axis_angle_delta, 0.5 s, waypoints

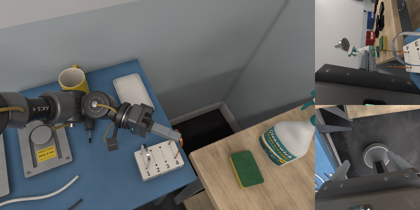R 449 83 156, 0 0 -100, 0 -100 0, 110. L 600 414 158, 61 -79 -2, 10 10 -99, 1. Camera 421 277 674, 31 40 -86, 86 -50 8

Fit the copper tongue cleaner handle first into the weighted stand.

right position: 0.0 0.0 0.0
left position: 0.0 0.1 -1.3; gripper: 0.3
